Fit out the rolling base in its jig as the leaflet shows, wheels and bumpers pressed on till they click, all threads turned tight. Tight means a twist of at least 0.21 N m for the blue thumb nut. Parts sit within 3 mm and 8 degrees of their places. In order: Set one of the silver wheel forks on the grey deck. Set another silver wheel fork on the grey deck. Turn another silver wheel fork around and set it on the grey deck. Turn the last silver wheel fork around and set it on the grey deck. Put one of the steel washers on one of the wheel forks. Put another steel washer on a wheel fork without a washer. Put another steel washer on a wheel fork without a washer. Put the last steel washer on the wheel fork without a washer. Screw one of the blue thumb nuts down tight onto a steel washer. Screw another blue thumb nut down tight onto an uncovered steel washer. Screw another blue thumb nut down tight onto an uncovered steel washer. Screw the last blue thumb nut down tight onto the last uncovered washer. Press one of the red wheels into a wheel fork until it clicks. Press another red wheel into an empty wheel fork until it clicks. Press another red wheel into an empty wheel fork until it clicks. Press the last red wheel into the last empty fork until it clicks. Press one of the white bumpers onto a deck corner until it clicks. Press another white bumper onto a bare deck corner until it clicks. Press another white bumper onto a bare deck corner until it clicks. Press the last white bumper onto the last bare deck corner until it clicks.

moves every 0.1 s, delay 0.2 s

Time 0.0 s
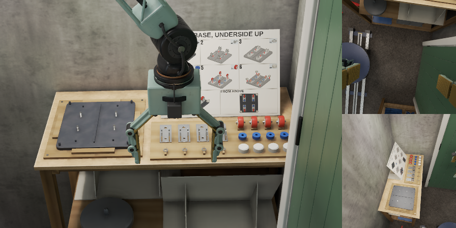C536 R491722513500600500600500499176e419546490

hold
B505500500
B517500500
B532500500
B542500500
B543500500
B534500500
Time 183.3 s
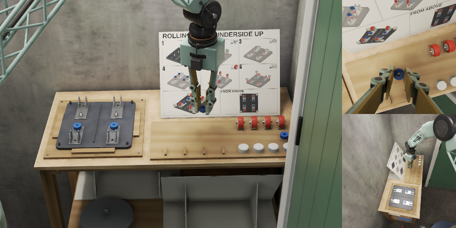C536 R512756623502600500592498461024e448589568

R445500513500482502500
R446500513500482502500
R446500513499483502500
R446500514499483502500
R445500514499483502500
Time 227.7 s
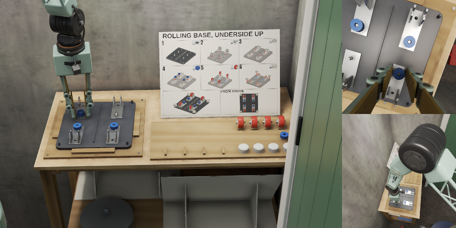C536 R410771644500600500401500485037e392579597

R551489489500492501500
R554495488500491501500
R555500488499491500500
R556500488499491499500
R555500488500491498500
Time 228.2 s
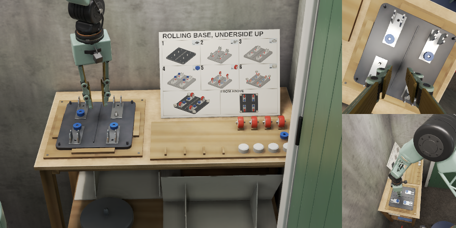C536 R429760640499600501404499473037e402573587

R555501488500491498500
R555501488500491498500
R555500488499491498500
R555500488499492498500
R556501489500492498500
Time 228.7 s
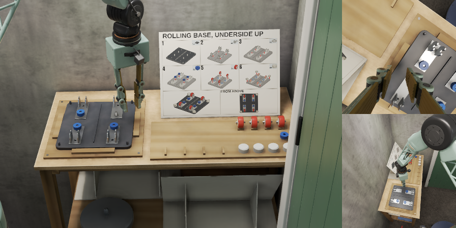C536 R455760635498600501409499459037e419578581

R556501488500491498500
R555500488500491498500
R555500489500491498500
R555501489500491498500
R555500488500491498500
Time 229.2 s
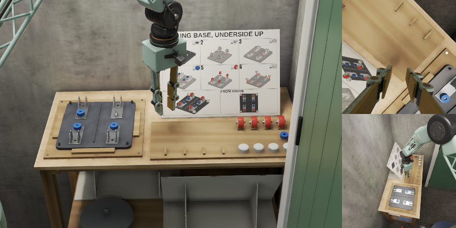C536 R486760629498600500418499443037e436584575

R555501488500491498500
R555501488500491498500
R555501488500491498500
R555501488500491498500
R555501489500491498500
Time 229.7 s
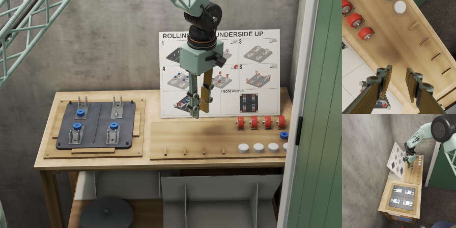C536 R515760623498600500429498430037e451593570

R555501489501492498500
R555501488501492497500
R555501488500491497500
R555501489500491498500
R554501489500491498500
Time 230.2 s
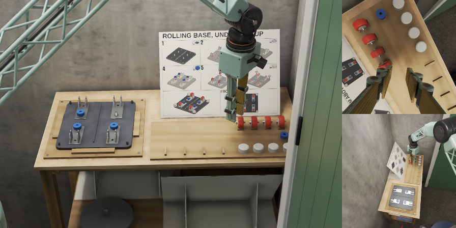C536 R544760617498600500441499419037e466606564

R553502489501492498500
R549505491501492498500
R543509492501493498500
R532515494500494497500
R522519496500495497500
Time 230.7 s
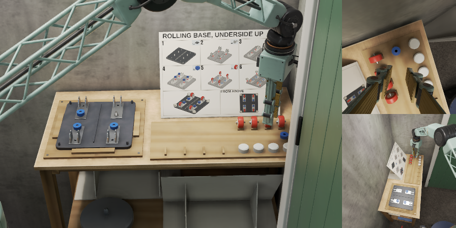C536 R572760612498600500454499411037e480626560

R511521499
R504518501
R500510502
hold
hold
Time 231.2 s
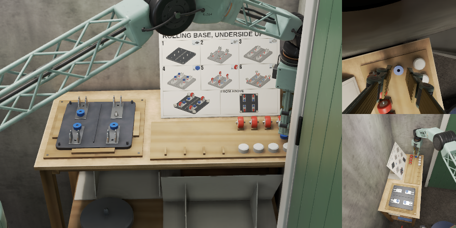C536 R582768610498600500461499408037e486639559

R500499500
R500501500
R500508500500499500500
R500515500
R500517500500499500500
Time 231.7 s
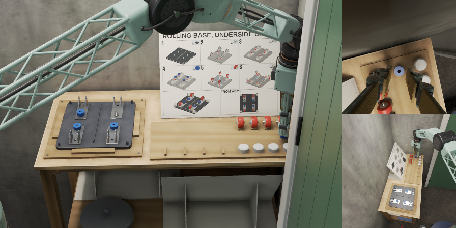C536 R582770610500600500461500408037e486638560

R500513500
R500507500
hold
hold
R500499500500500500478
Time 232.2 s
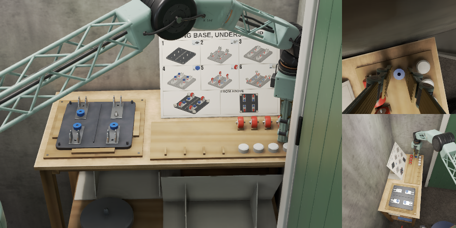C536 R582776610500600500462500407037e487642560

hold
hold
hold
hold
hold
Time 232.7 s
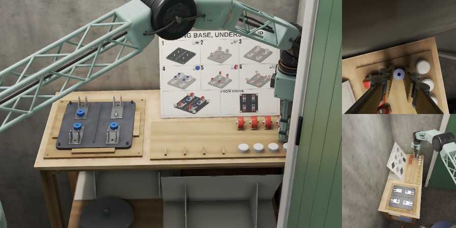C536 R582776610500600500462500407025e487642560

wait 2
R500488500500497500500
R499475500500494500500
R496459501500487500500
R490455503500480500500
R475463507500475501500
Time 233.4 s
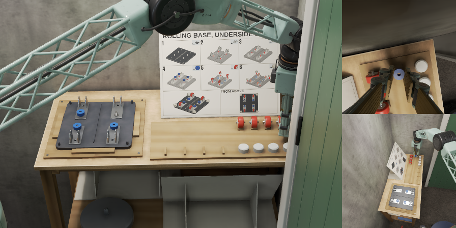C536 R582769610500600500468500405024e486639560

R459477511499474501500
R449491514499474501500
R445495514499474501500
R444499515499474501500
R444500515499474502500
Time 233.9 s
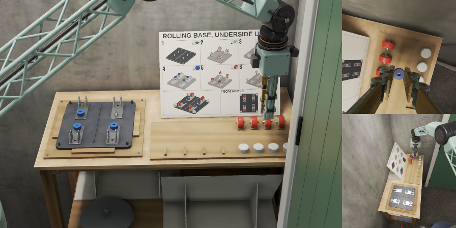C536 R564756615502600501513501401024e475617561

R445500515499474502500
R445500515499474503500
R444500515499474502500
R444499516499474502500
R444499515499474502500
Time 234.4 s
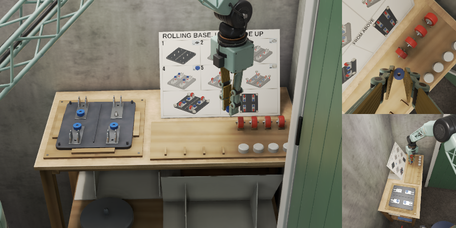C536 R534756622502600501557499418024e459600566

R445500515499474502500
R445500515500474502500
R445500515500474502500
R444500515500474502500
R444500515499475502500
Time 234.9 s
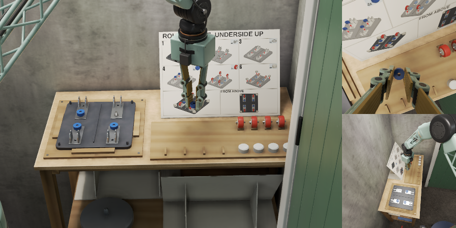C536 R508756629502600500586498450024e444589572

R444500516499474502500
R445500516499474502500
R445500516500474502500
R445500515500474502500
R445500515500474502500
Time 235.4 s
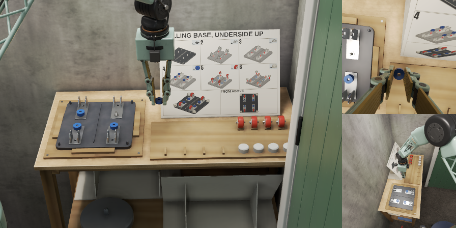C536 R479756636502600500600498495024e428581579

R446500515500475502500
R450501514500477502500
R455502513500479502500
R463507510500482502500
R472511508500486502500
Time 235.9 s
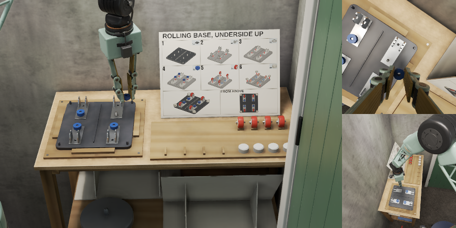C536 R448756644502600500590499544024e412576585

R485515505500492502500
R495516502
R500510500501499501500
hold
hold
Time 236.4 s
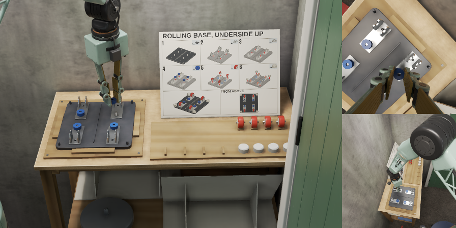C536 R438763646500600499581500559024e407579590

hold
R505506494
R509511489
R507513491
R502510497
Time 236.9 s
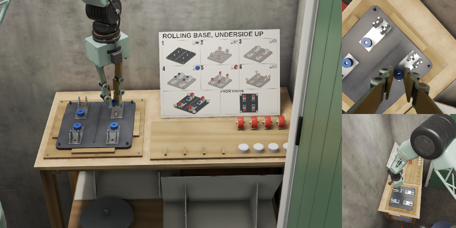C536 R439763646500600500580500559024e408579590

R500507500
R500506500
R500505500
R500505500
R500505500
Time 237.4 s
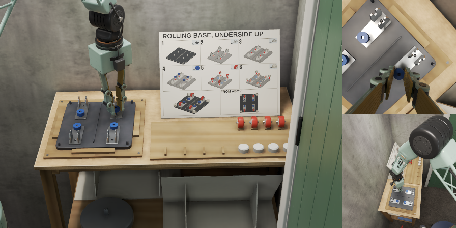C536 R441769643500600500580500559024e411582592

R500504500500503500500
R500503500500517500500
R500501500500532500500
R500500501500540501500
R500500500500542500500
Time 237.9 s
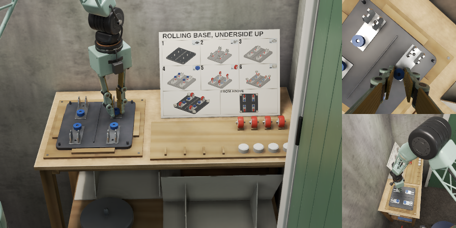C536 R441771643500600500589499545024e411583593

R500500500500542500500
R500500500500541500500
R500500500500541500500
R500500500500541500500
R500500500500541501500
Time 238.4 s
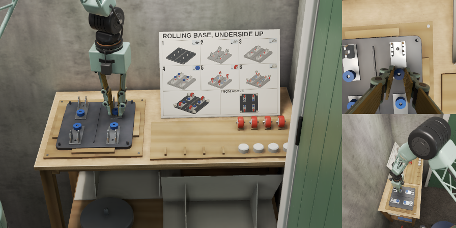C536 R441771643500600500598500479024e411584593

R500500500501541500500
R500500500500541500500
R500500501500541500500
R500500500501541500500
R500500500501541500500
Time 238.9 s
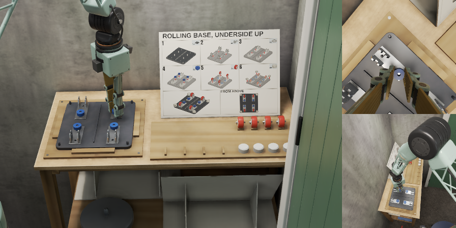C536 R441771643500600500551500414024e411584593

R500500500500542500500
R500500501501541500500
R500500501501541500500
R500500500501541500500
R500500500501542500500
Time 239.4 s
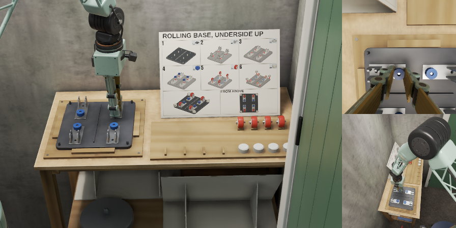C536 R441771643500600500478500403024e411584593

R500500500501542500500
R500500500501541500500
R500500500501541500500
R500500500501541500500
R500500501501541500500
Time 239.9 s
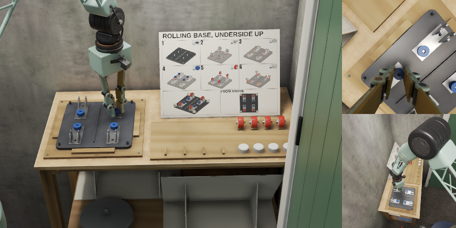C536 R441771643500600500416500445024e411584593

R500500501501541500500
R500500501501542500500
R500500500501539500500
R500500500501524500500
R500500500501509500500
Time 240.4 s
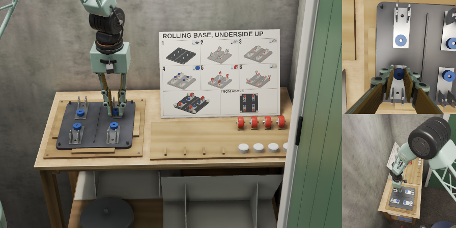C536 R440771643500600500402500517024e411584593

hold
hold
R500500500500500500510
hold
hold
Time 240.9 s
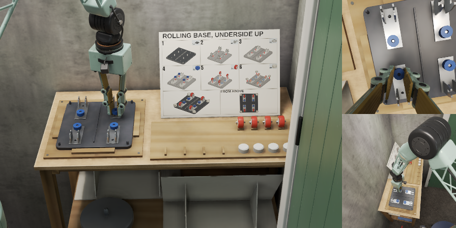C536 R440771643500600500405500532024e411584593

R500500500
R500500500500498500500
R500500500500484500500
R500500500500468500500
R500500500500459500500
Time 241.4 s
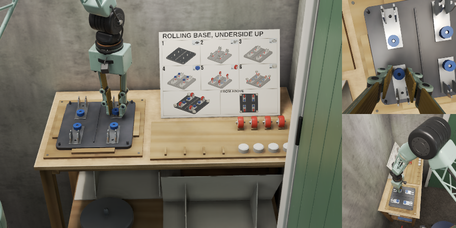C536 R441771643500600500404500529035e411584593

R500500500500458500500
R500500500500459500500
R500500500500459500500
R500500500500459500500
R500500500500459500500
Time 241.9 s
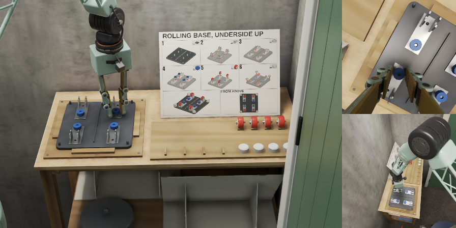C536 R441771643500600500407500464034e411584593

R500500500500459500500
R500500500500459500500
R500500500500459500500
R500500500500459500500
R500500500500459500500
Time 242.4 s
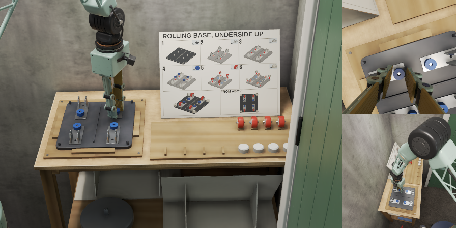C536 R440771643500600500463500407034e411584593

R500500500500459500500
R500500500500459500500
R500500500500460500500
R500500500500459500500
R500500500500459500500
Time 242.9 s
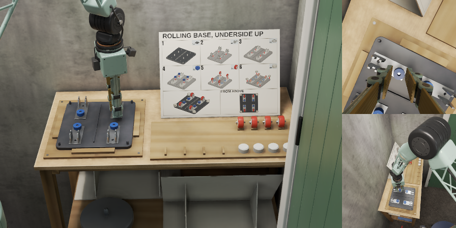C536 R440771643500600500537500407034e411584593

R500500500500459500500
R500500500500459500500
R500500500500459500500
R500500500500459500500
R500500500500459500500
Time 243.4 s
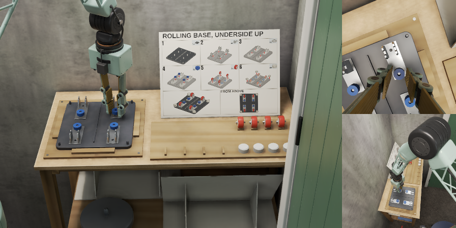C536 R440771643500600500591500458034e411584593

R500500500500459500500
R500500500500459500500
R500500500500459500500
R500500500500459500500
R500500500500459500500
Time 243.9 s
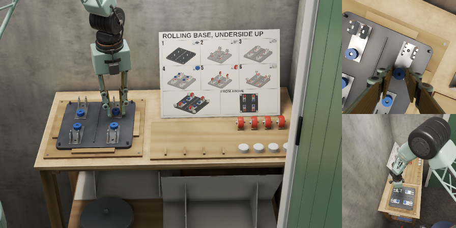C536 R440771643500600500595500531034e411584593

R500500500500459500500
R500500500500459500500
R500500500501459500500
R500500500501459500500
R501500500500460500500
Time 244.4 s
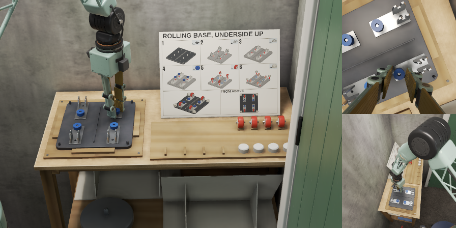C536 R440771643500600500547500588034e411584593

R500500500500460500500
R500500500500459500500
R500500500500459500500
R500500500500470500500
R500501500500486500500
